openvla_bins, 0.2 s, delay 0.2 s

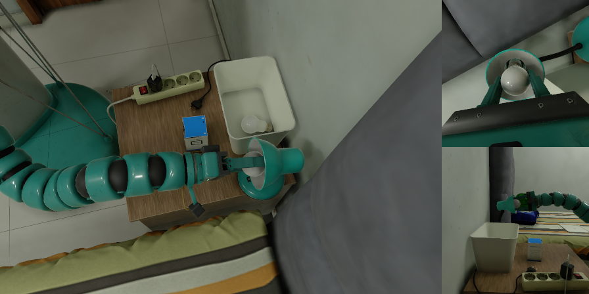R 73 36 698, 97 -7 24, -23 19 96, 53. Camera 900, 1 -38 -92

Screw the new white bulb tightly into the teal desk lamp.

128 128 128 134 129 131 117
